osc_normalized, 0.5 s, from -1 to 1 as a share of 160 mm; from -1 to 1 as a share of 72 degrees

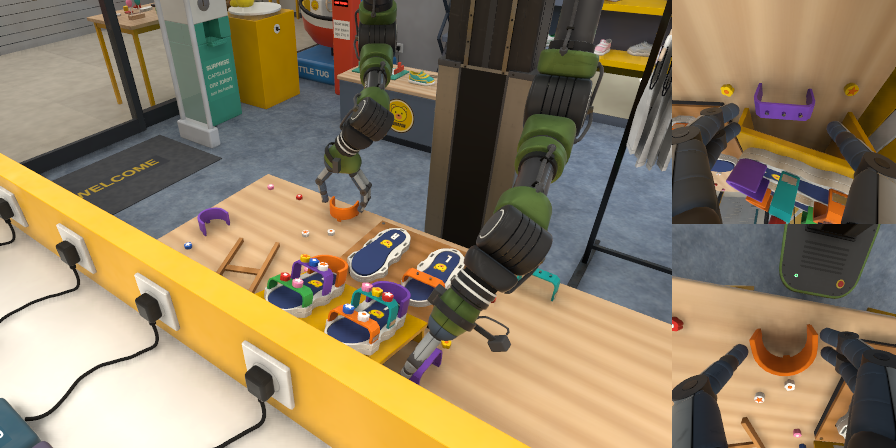R 280 -181 42, 0 0 -100, -26 97 0, 80, tips 0 -49 146, 12 47 147, -12 49 147. L 605 222 73, -2 -33 -94, 100 -6 0, 97, tips 0 57 145, 12 -56 146, -12 -56 146. Base. Camera 1102 439 691, -64 -51 -57, -60 80 -3

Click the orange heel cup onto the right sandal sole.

[0.001, -0.001, -0.019, 0.000, 0.000, 0.000, -0.02, 0.000, 0.027, 0.000, 0.000, -0.033, 0.000, 0.000, -0.040, 0.000, 0.000, 0.000, 0.000, 0.000, 0.000, 0.000, -0.53, 0.000, 0.000, 0.000, 0.000, 0.000, 0.000, 0.000, 0.000, 0.000, 0.000, 0.000, 0.000]
